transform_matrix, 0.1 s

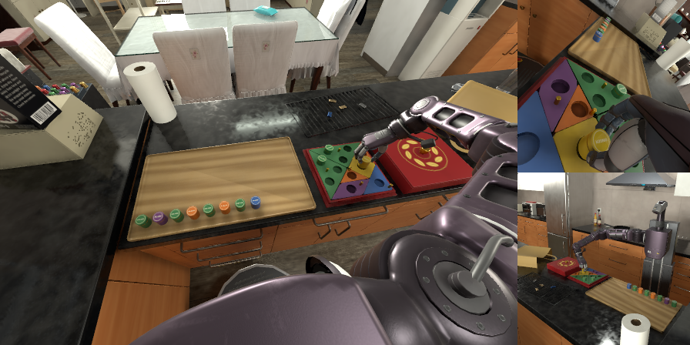R 365 -504 60, -11 -4 -99, 40 92 -8, 26, tips 12 19 104, 20 57 105, 5 57 105, -9 36 47, -18 35 43. Base. Head -19 56. Camera 119 -27 546, 53 -18 -83, -32 -95 0
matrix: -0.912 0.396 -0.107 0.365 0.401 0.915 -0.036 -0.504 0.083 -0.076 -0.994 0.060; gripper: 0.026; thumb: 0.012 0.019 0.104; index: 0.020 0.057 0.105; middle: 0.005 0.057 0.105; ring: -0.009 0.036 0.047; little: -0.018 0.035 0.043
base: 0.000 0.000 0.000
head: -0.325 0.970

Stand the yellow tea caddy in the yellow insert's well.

matrix: -0.912 0.396 -0.105 0.365 0.401 0.915 -0.034 -0.503 0.082 -0.073 -0.994 0.055; gripper: 0.011; thumb: 0.014 0.031 0.102; index: 0.019 0.052 0.104; middle: 0.005 0.051 0.103; ring: -0.009 0.035 0.047; little: -0.018 0.034 0.044
